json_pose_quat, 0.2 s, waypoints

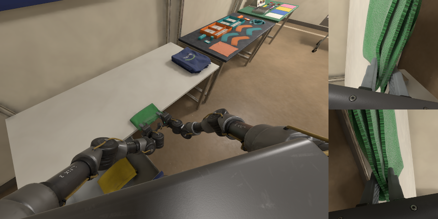R 620 -95 834, 82 45 -34, 30 16 94, 16. L 544 44 838, 79 43 -43, -38 -20 -90, 19. Base. Head -14 54. Camera 121 -18 1602, 56 -14 -81, -25 -97 0
{"right": {"position": [0.620, -0.095, 0.834], "rotation": [0.292, 0.417, 0.705, 0.494], "gripper": 0.016}, "left": {"position": [0.544, 0.044, 0.838], "rotation": [0.458, -0.728, 0.434, -0.270], "gripper": 0.019}, "base": [0.000, 0.000, 0.000], "head": [-0.248, 0.950]}

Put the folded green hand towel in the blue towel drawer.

{"right": {"position": [0.621, -0.094, 0.842], "rotation": [0.276, 0.428, 0.722, 0.469], "gripper": 0.011}, "left": {"position": [0.545, 0.044, 0.853], "rotation": [0.433, -0.743, 0.442, -0.256], "gripper": 0.015}, "head": [-0.249, 0.950]}
